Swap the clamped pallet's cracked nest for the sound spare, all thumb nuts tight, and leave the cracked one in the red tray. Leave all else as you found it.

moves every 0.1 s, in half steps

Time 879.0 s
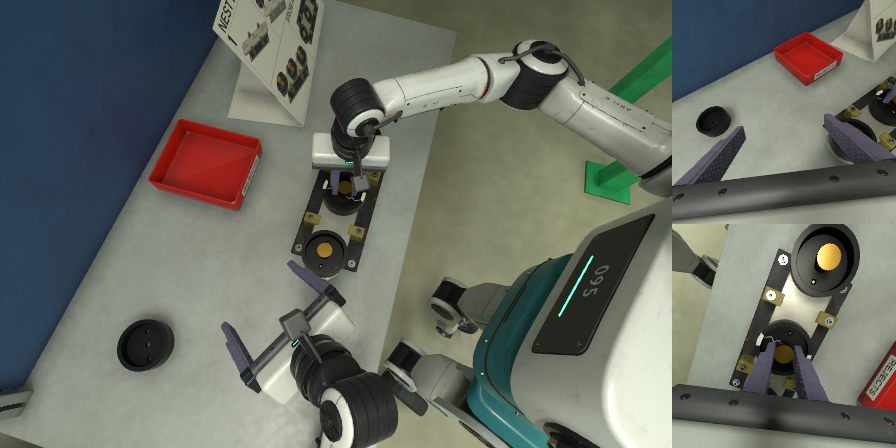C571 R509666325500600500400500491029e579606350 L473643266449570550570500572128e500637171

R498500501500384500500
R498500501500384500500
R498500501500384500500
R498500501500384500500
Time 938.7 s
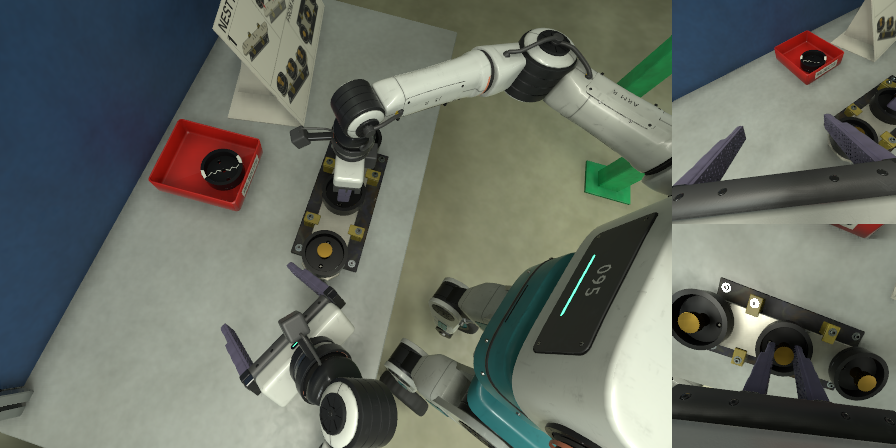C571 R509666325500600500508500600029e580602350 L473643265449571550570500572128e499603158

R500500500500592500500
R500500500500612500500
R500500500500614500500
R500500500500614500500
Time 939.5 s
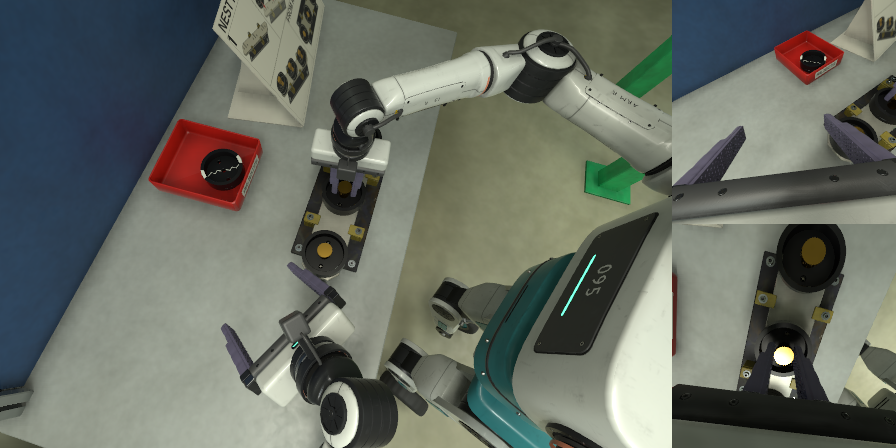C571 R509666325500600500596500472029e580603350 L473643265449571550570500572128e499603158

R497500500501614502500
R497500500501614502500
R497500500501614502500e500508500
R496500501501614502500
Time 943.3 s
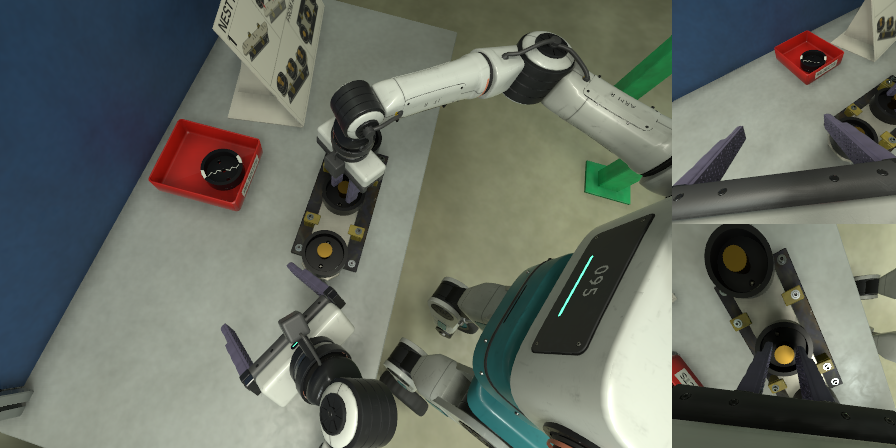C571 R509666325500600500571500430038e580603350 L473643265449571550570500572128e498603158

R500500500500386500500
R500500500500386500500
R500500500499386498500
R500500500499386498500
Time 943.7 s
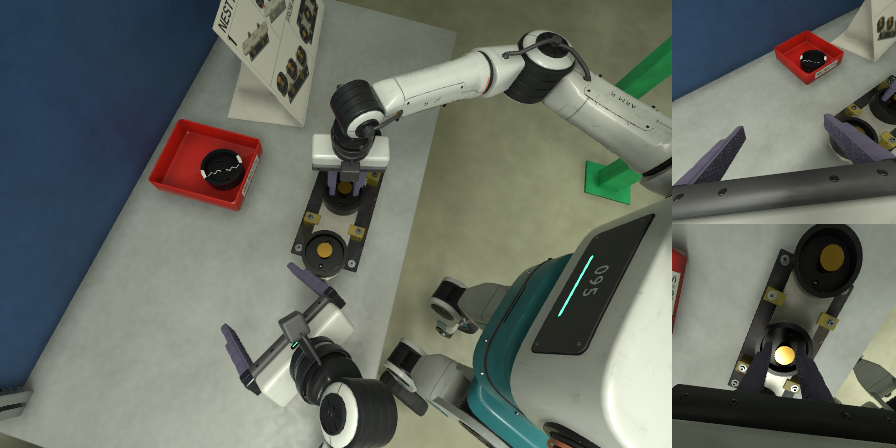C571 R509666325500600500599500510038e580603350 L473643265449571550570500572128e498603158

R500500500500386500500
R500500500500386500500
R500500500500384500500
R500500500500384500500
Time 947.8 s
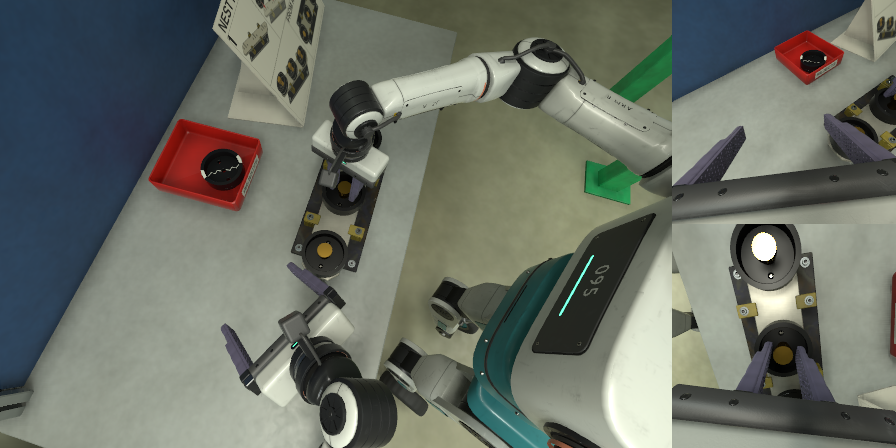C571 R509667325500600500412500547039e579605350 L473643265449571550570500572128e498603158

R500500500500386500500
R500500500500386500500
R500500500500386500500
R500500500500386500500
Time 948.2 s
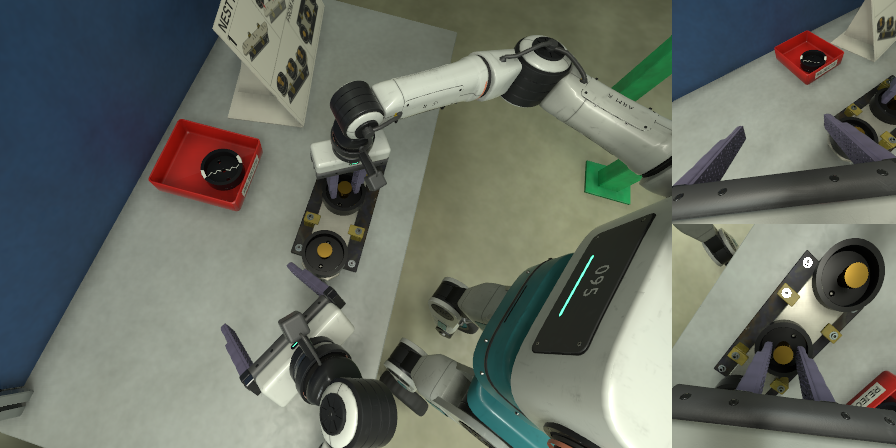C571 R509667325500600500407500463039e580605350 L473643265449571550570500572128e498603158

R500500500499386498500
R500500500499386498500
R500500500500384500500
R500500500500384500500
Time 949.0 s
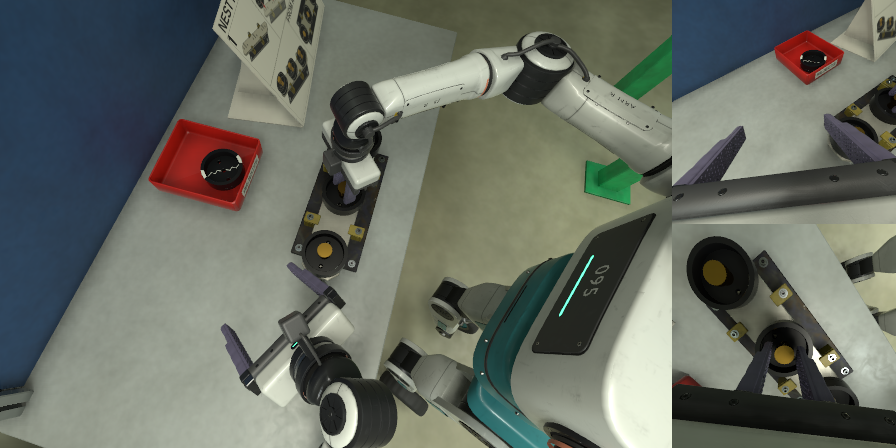C571 R509667325500600500554500416039e579603350 L473643265449571550570500572128e498603158

R500500500500386500500
R500498500500386500500
R500498500500386500500
R500500500499386498500
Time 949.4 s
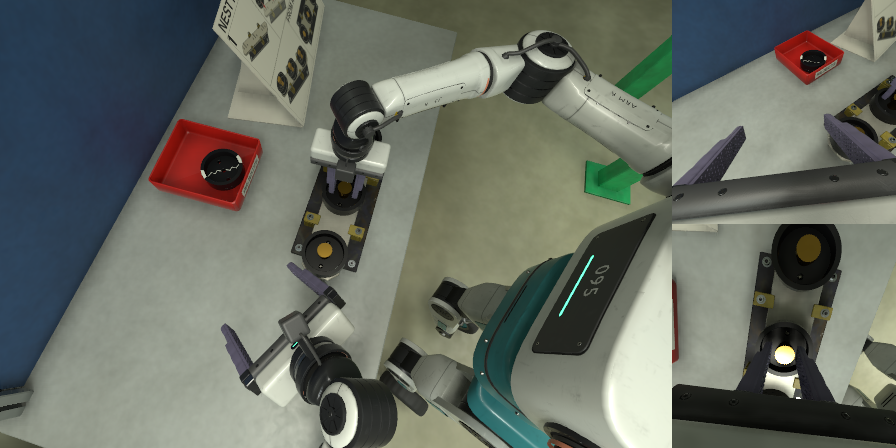C571 R509667325500600500597500477039e580603350 L473643265449571550570500572128e498603158

R501502502499386498500
R500500500500386500500
R500500500500384500500
R500500500500384500500
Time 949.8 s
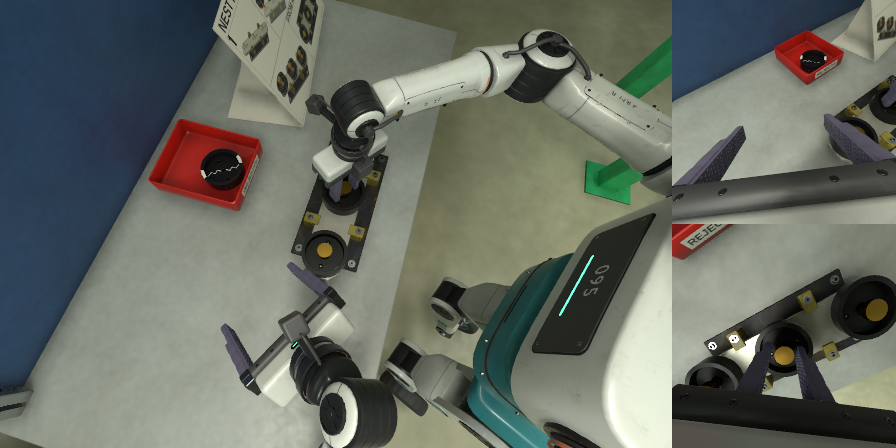C571 R509667325500600500580500561039e580603350 L473643265449571550570500572128e498603158

R500500500500386500500
R498500501500394500480
R498500501500432500500
R500500500500482500500
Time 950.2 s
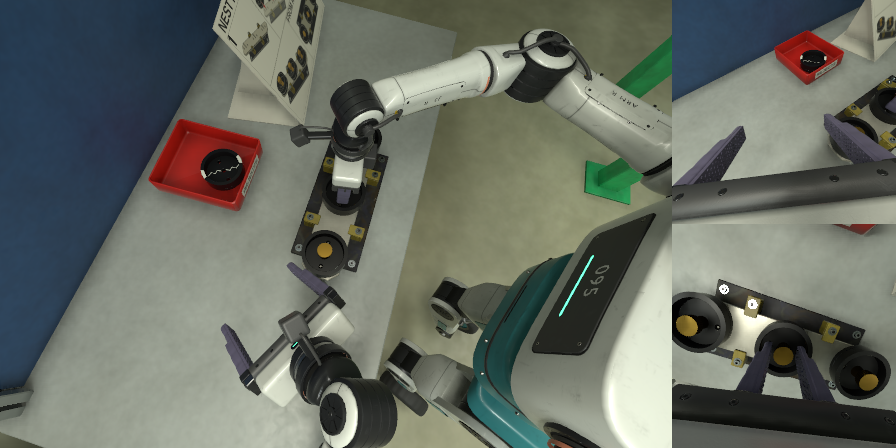C571 R509667325500600500508500600039e580602351 L473643265449571550570500572128e498603158

R500500500500542500500
R501500502502590499500
R500500500502608499500
R500500500500610500500
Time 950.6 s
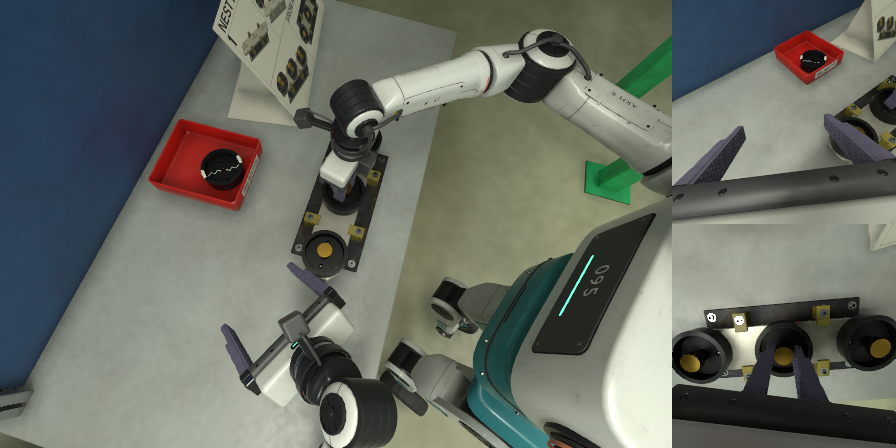C571 R509667325500600500558500581029e580602350 L473643265449571549570500572128e498603158

R500500500500610500500
R500500500500610500500
R499500498500610500500
R499500498500612500500
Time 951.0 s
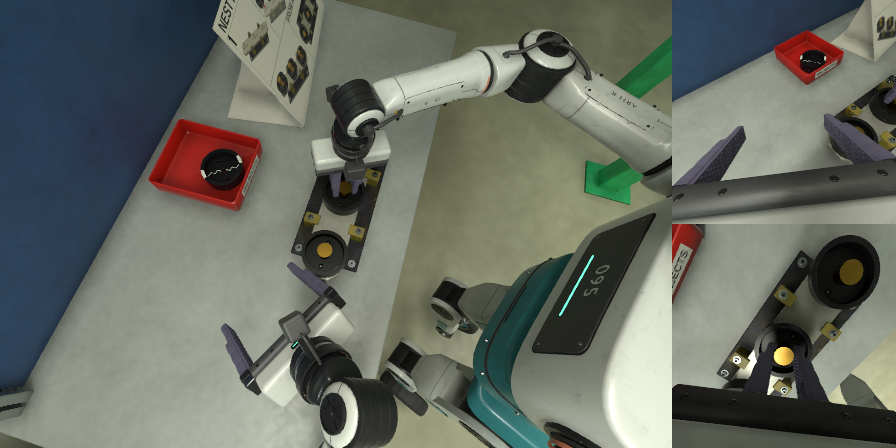C571 R509667325500600500598500521029e580603351 L473643265449571550570500572128e498603158

R499500498500612500500
R497500500500610500500
R497500500500610500500e499506498
R496500498500610500500 Le499496498
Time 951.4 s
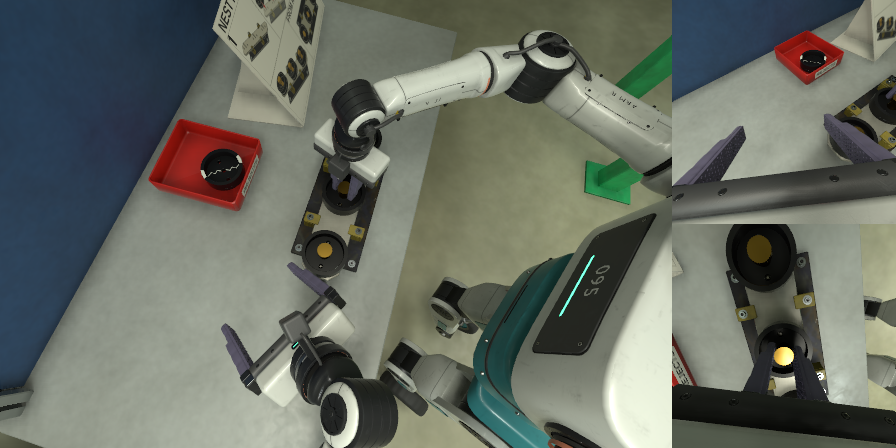C571 R509667325500600500573500432029e580603351 L474643265449571550570500572128e498604158

R496500498500610500500
R494500499500612500500
R496500501500612500500
R496500501501610502500
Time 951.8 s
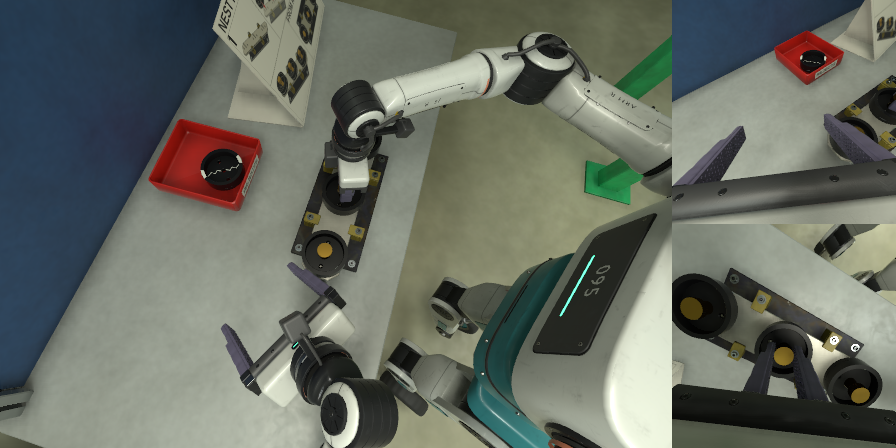C571 R510667325500600500497500400029e580604351 L473643265449571550570500572128e499603158

R494500502501610502500
R494500502501612502500e498512497
R494500502501612502500
R495500504503608500500
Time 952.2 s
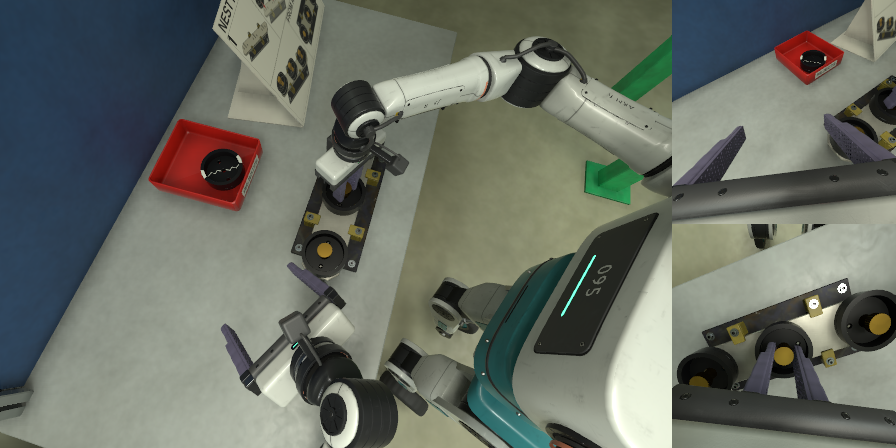C571 R509667325500600499430500429029e580606350 L473643265449571550570500572128e499602158

R495500504503592500500
R495500504503576500500
R497500502500572500500
R498500501500570500500
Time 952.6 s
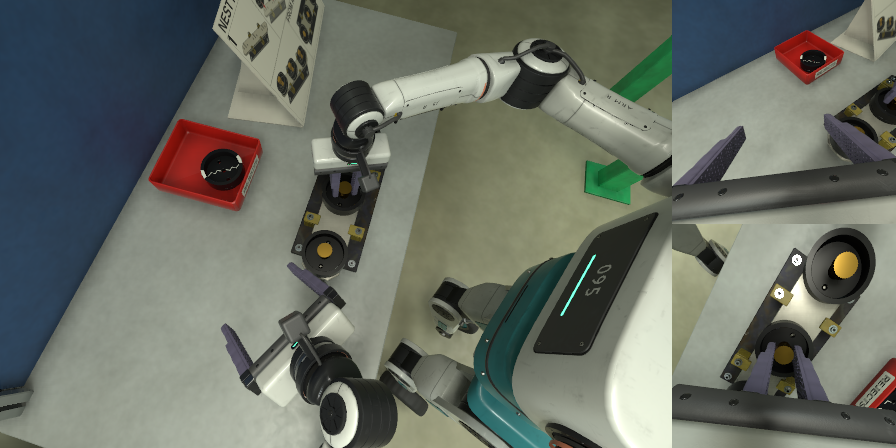C571 R509667325500600500401500487029e580606350 L473643265449571549570500572128e499602158

R498500501500570500500
R497500500501572502500
R497500500500572500500
R497500500500566500500
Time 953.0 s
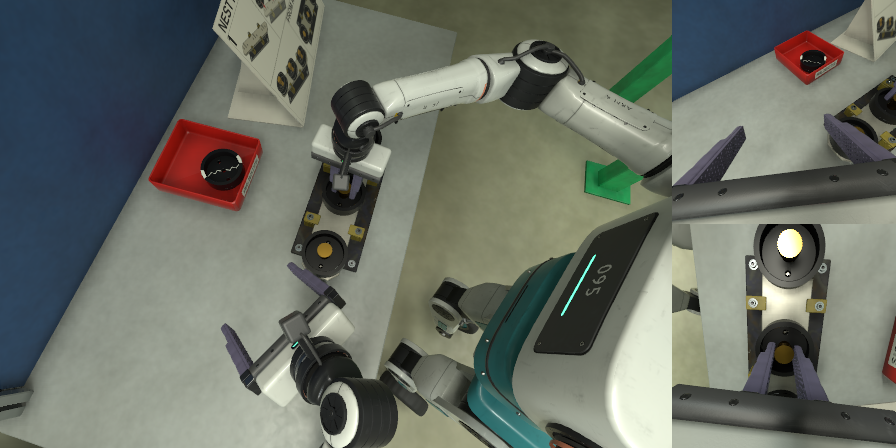C571 R509667325500600500410500543029e580607350 L473643265449571550570500572128e499602158

R497500500500544500500
hold
hold
R497500500500502500515
hold
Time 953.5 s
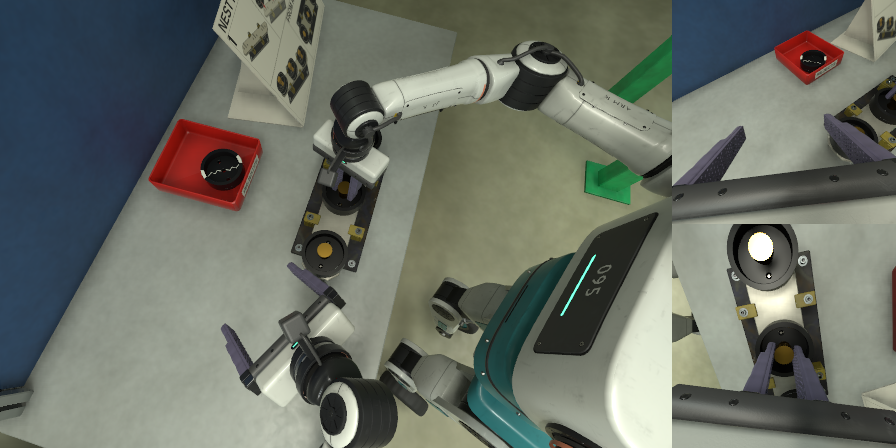C571 R509667325500600500419500559029e580607350 L473643265449571550570500572128e499602158

hold
hold
hold
hold
R500498500
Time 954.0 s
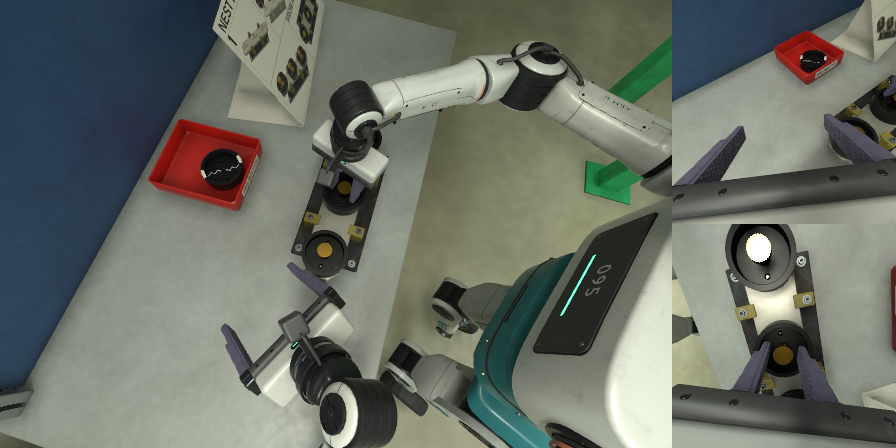C571 R509667325500600500420500560044e579607350 L473643265449571550570500572128e499602158

R501488502
R503474500500498500506
R502456503
R502444509501498502521
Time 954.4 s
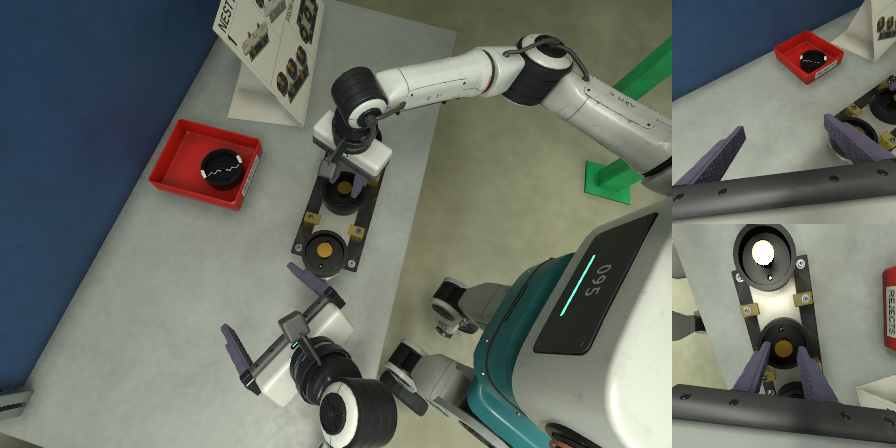C571 R509660326500600500419500559052e579604350 L473643265449571550570500572128e499602158

R504448522504496509500
R506460538508496517516
R508472554512494523500
R508482564515492526514
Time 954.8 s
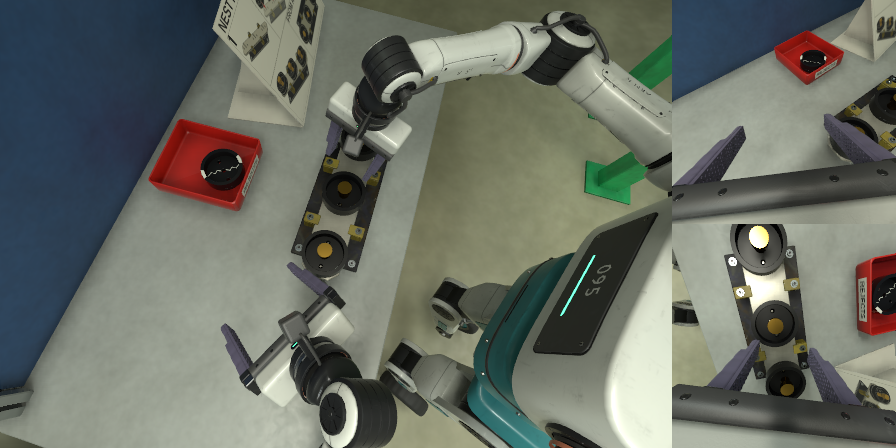C571 R510652333488599506418487556079e587600357 L473643265449571550570500572128e499602158

R509488568514492529500
R510488570514492529514
R512486569514490529500
R511486567514490529514
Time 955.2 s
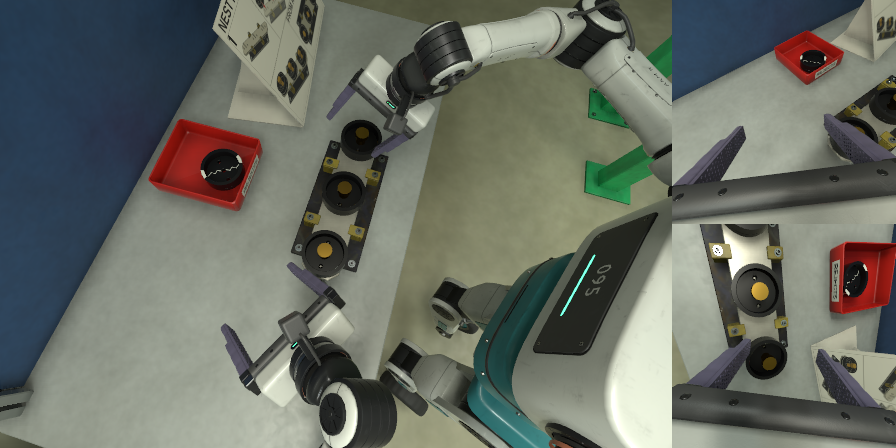C571 R513648351462591517421459546117e604602368 L473643265449571550570500572128e499602158

R511486567514492529500
R511486567514492529507
R509484566515492526500
R509486558514492525500
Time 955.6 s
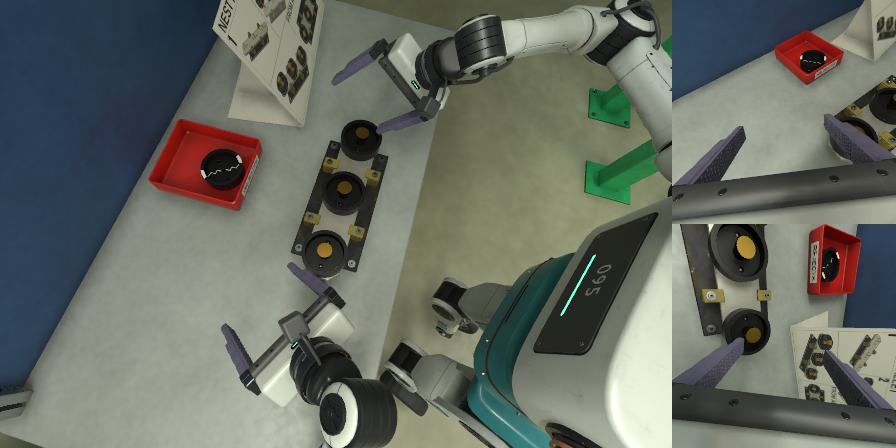C571 R515645365442578523430438535128e622605374 L473643265449571550570500572128e499602158

R505488544510494520500
R504494529507496512500
R502498513
hold
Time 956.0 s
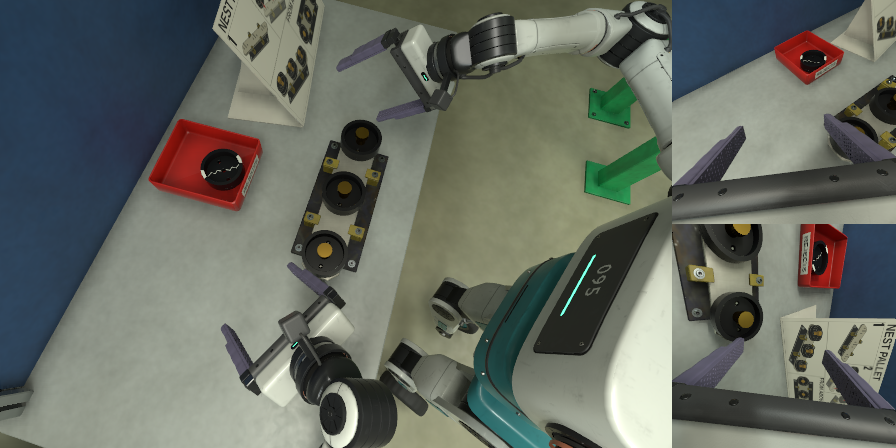C571 R516644370436572525434431530128e630607375 L473643265449571550570500572128e499602158

R500498500
hold
hold
hold
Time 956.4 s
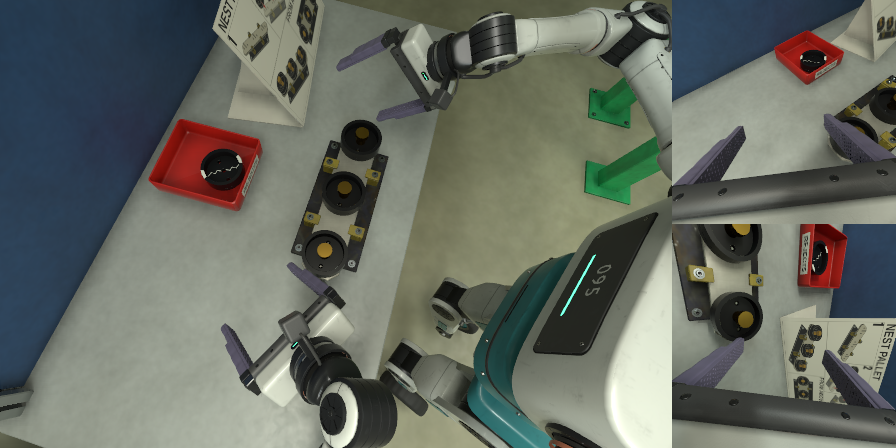C571 R516643370436573525434431531128e630607375 L473643265449571549570500572128e499602158

hold
hold
hold
hold
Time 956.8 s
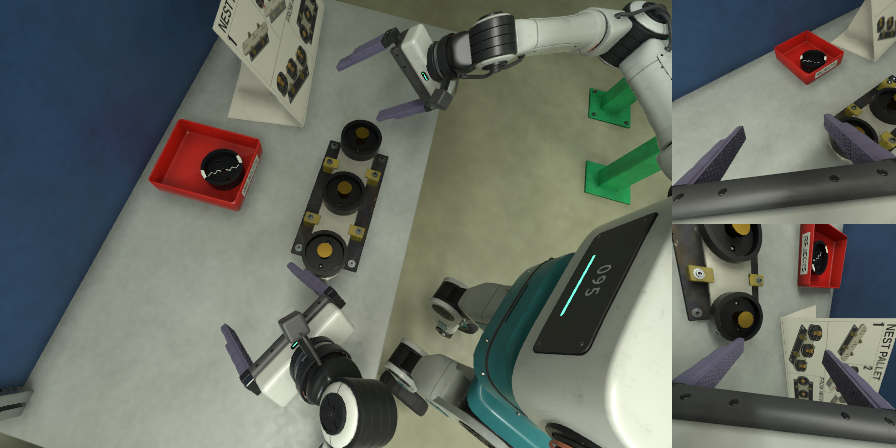C571 R516643370436573525434431531128e630607375 L473643265449571550570500572128e499602158

done
